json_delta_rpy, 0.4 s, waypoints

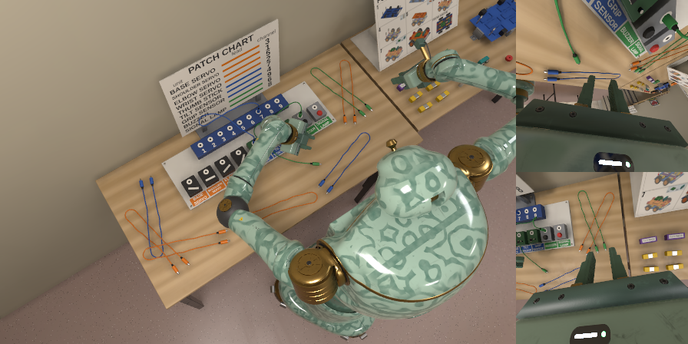R 418 -401 249, 49 5 -87, 8 -100 -1, 26. L 434 -70 109, -21 -60 -77, 55 -72 42, 26. Base. Camera 35 424 1412, 29 -21 -93, -55 -83 1

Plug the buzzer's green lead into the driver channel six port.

{"right": {"position": {"x": 0.0, "y": -0.1, "z": -0.1}}, "left": {"position": {"x": -30.9, "y": 9.2, "z": -36.3}, "rotation": {"roll": 4.4, "pitch": 31.4, "yaw": 10.6}}}
